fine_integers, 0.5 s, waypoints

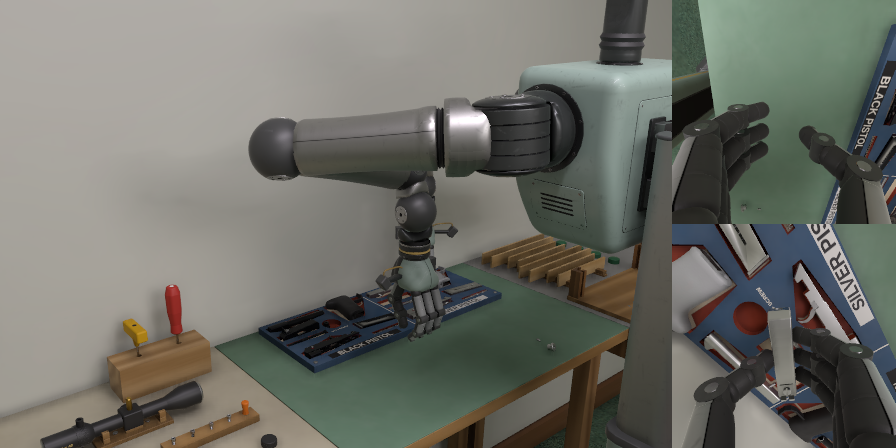R 585 -101 79, -1 0 -100, -85 53 1, 15, tips 0 -17 144, 23 15 147, 0 15 146, -23 16 146. L 317 176 135, 0 0 -100, 100 0 0, 29, tips 0 24 145, 23 -23 146, 0 -23 147, -23 -23 147. Base. Camera -528 1012 739, 75 -58 -32, -61 -79 0
58540,-10077,7886,15131,-27424,-136,1463,0,-1699,14446,2303,1530,14657,0,1534,14632,-2303,1586,14624,31713,17649,13489,22155,22260,-54,2947,0,2444,14474,2303,-2320,14643,0,-2273,14655,-2303,-2294,14650,0,0,0

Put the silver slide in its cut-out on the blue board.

62015,-5543,4484,22009,-22325,-126,28,0,-221,13843,2303,660,14371,0,809,14420,-2303,823,14338,31713,17725,13468,22158,22265,-45,2989,0,2489,14485,2303,-2348,14649,0,-2290,14663,-2303,-2301,14658,-3,2,-2
